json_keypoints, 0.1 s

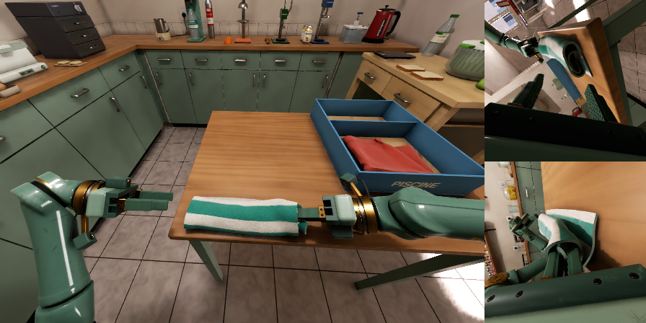R 408 -99 41, 14 90 -42, 20 -44 -88, 9. L 417 193 66, 16 -95 -28, 66 31 -68, 70. Base. Head 3 46. Camera 231 4 396, 70 4 -72, 5 -100 0
{"right": {"points": [391.1, -206.1, 91.8, 405.3, -92.2, 54.0, 411.0, -104.8, 28.9]}, "left": {"points": [397.6, 306.2, 99.2, 446.8, 206.7, 35.1, 387.3, 178.5, 96.7]}, "base": [0.0, 0.0, 0.000], "head": [0.052, 0.798]}

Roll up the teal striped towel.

{"right": {"points": [391.2, -206.1, 91.9, 405.8, -92.9, 52.6, 410.8, -104.3, 30.2]}, "left": {"points": [399.2, 297.1, 102.2, 451.5, 196.8, 40.5, 379.3, 170.0, 94.6]}, "base": [-0.2, 0.1, 0.000]}
